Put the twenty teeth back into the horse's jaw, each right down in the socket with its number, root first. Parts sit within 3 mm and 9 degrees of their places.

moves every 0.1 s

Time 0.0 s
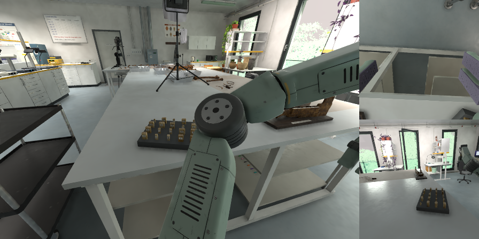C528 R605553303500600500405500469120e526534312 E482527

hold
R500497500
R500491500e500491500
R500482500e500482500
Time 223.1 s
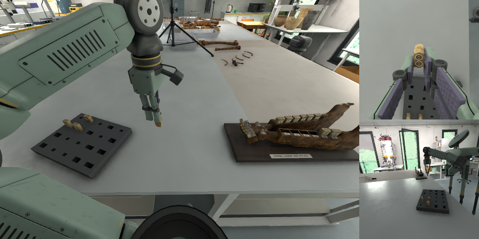C544 R488566328499600500476500403015e427538270 E499543

R560497501e524480532
R559497500500498499500e526484536
R560497500500498499500e528492544
R559497501500498499500e531499549
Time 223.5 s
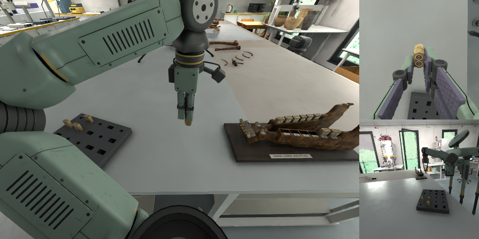C544 R512565328499600500479500402015e437532286 E499543

R560499501e536502550
R559499501500498499500e540502548
R560499500e544504547
R558499500500498499500e546501539
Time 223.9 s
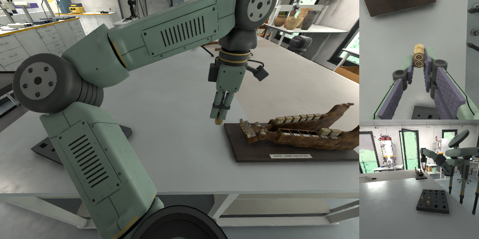C544 R536565328499600499481499402015e454532306 E499543

R559500500e550504537
R560500501501498499500e553500530
R559500501e554502526
R559500501501498499500e556504523
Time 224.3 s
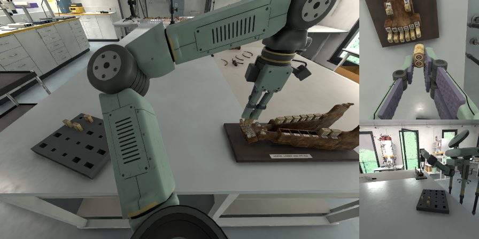C544 R560565328499600499484499401015e476532319 E499543

R559500501500498499500e556502517
R558501501
R558499501501498499500e557502507
R559499501501498499500e560509507
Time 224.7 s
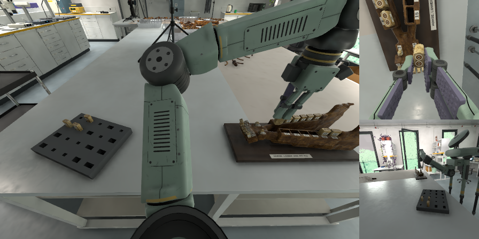C544 R584564328499600499486499401015e500533324 E499543

R559501501e560508502
R559502501500499500500
R555503501501498499500
R550506502
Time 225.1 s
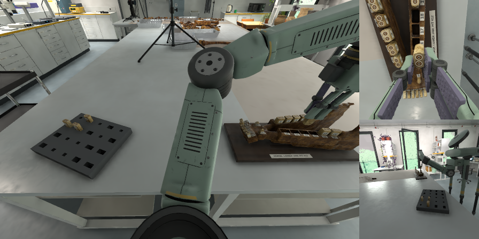C544 R606565328499600499488498401015e524535322 E499543

R537511502501499499500
R524514502
R511510502
hold
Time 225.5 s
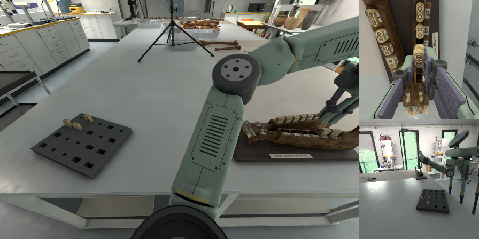C544 R619569328499600500489499401015e535537320 E499543

hold
R500500500
R500501500
R500507499
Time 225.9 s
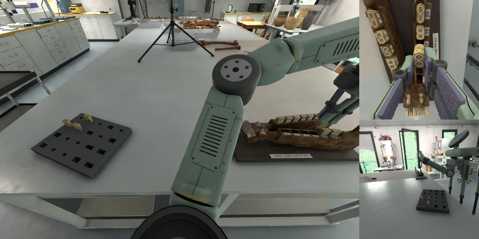C544 R620570328500600500489500401015e535538320 E499543

R499512498
R500514499
R500513500500501499500
R500511500
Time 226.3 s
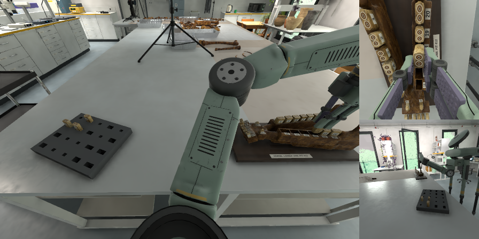C544 R620576328500600500489500401015e533540322 E499543

R499510500500500500500
R500513499
R500517500
R500516500
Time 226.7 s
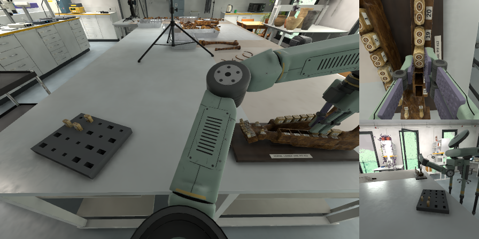C544 R620581328500600500489500401015e532542324 E499543

R500513500
R500507500
R500504500
R500502500
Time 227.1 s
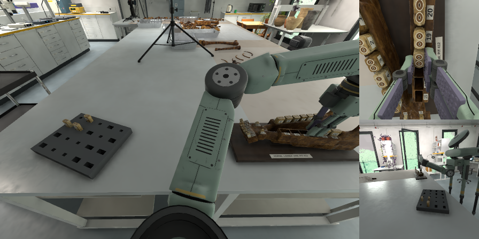C544 R620584328500600500489500401015e532543325 E499543

hold
hold
R500500500500500500511
hold
hold
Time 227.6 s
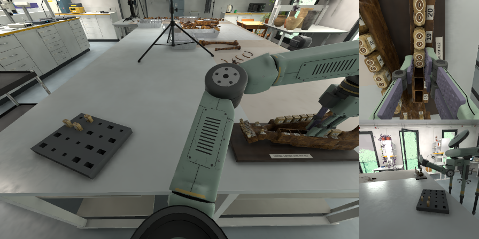C544 R620584328500600500489500401017e532544325 E499543

hold
R500498500
R500489500
R498479500
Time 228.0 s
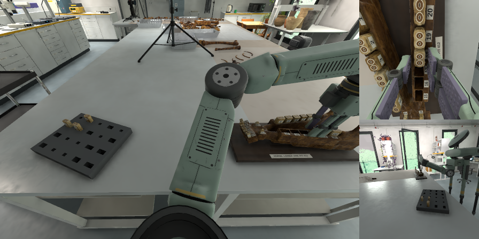C544 R620583328500600500489500401026e532543324 E499543

R488476501
R476481503500501500500
R462488506
R451493508500501500500
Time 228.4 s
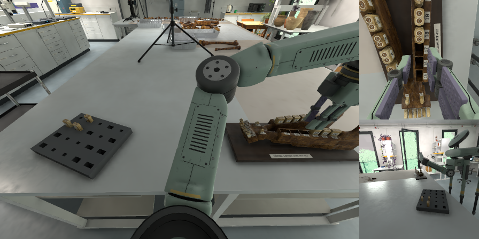C544 R611575329500600500488500401026e524539325 E499543

R445497509500502500500
R443499509
R443500509499502501500
R441501508499502501500
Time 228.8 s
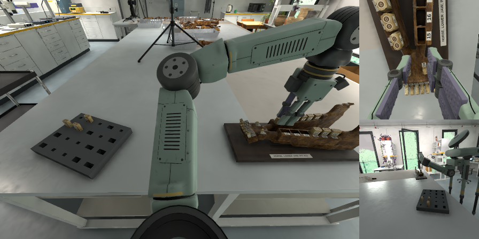C544 R588574333501600500486501401026e501539327 E499543

R441501508499502501500
R442501509500502501500
R442501509500502501500
R442502508499502501500
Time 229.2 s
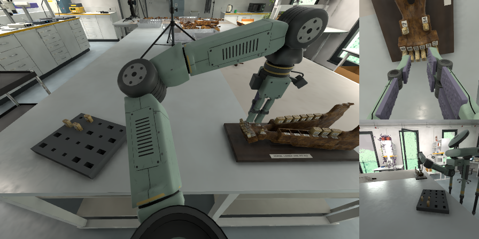C544 R564574336501600501483501401026e479542325 E499543

R442502509499502501500
R442502509e452508481
R442502509500502501500e452502474
R442502508e453503471
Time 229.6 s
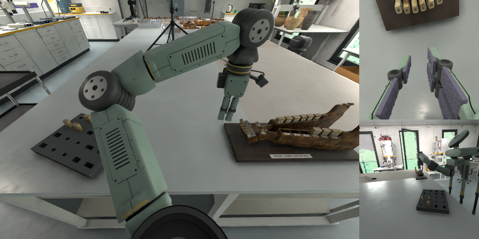C544 R540575340500600500480500402026e458546317 E499543

R442503509499502501500e456499466
R442503509499502500500e460502466
R441503509500502501500e463500463
R443503508500502501500e468500464
